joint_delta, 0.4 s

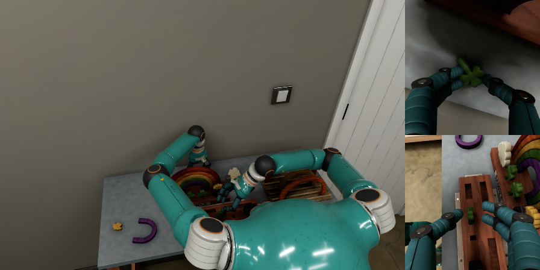R joints 77 33 -61 125 -114 69 -73, 312 114 104, 5 60 -80, 100 -7 2, 29, tips 0 -24 145, 12 23 147, -12 22 147. L joints 83 41 -66 68 -98 85 151, 577 157 16, 1 -3 -100, -30 95 -4, 28, tips 0 23 145, 12 -22 147, -12 -22 146. Torso joints 472. Base. Camera -372 332 1016, 76 -16 -63, -21 -98 -1

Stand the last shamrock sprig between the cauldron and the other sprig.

R456560590529505514704501t500500500i500500500m500500500 L504558542599534487372485t500491497i500507498m500507498
